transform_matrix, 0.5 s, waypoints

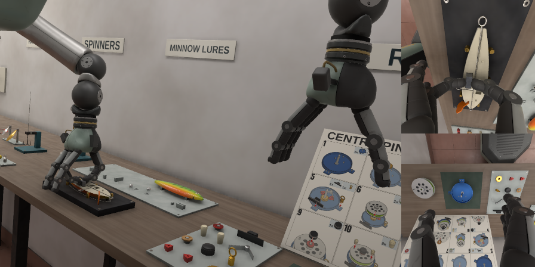R 375 -454 238, 0 0 -100, 0 100 0, 126, tips 0 -75 145, 23 74 147, 0 74 147, -23 74 147. L 413 156 34, -8 -12 -99, 99 -10 -7, 7, tips 0 14 128, 23 -82 143, 0 -11 130, -23 -82 142. Base. Camera -149 -572 324, 83 55 -13, 56 -82 13
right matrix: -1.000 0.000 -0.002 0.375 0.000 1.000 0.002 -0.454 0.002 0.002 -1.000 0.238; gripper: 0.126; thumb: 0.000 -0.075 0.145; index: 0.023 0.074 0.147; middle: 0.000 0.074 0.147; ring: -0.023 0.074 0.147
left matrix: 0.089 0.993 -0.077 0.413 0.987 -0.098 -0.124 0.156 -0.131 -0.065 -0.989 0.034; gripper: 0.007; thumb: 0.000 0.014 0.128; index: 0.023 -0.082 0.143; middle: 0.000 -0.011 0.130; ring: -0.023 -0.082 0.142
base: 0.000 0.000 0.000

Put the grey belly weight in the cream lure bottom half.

right matrix: -1.000 0.000 -0.001 0.375 0.000 1.000 0.001 -0.454 0.001 0.001 -1.000 0.238
left matrix: 0.094 0.993 -0.070 0.413 0.992 -0.100 -0.082 0.159 -0.088 -0.062 -0.994 0.031; gripper: 0.000; thumb: 0.000 0.012 0.127; middle: 0.000 -0.007 0.128; ring: -0.023 -0.083 0.142
